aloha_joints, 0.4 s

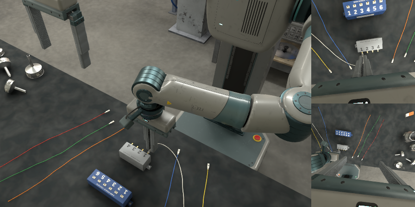R joints 107 33 -77 74 -82 115 -136, 671 -264 1148, 0 0 -100, 0 -100 0, 128. L joints 82 9 -82 83 82 -96 73, 622 -40 857, -1 1 -100, -1 -100 -1, 5. Torso joints 628. Camera 1011 233 1566, -56 -38 -74, -55 83 0
[1.437, 0.151, -1.436, 1.454, 1.430, -1.675, 1.282, 0.04, 1.869, 0.584, -1.342, 1.287, -1.428, 2.012, -2.377, 1.00, 0.628]

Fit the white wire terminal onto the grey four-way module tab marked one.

[1.440, 0.144, -1.436, 1.418, 1.418, -1.664, 1.253, 0.00, 1.868, 0.581, -1.343, 1.279, -1.430, 2.011, -2.382, 1.00, 0.628]
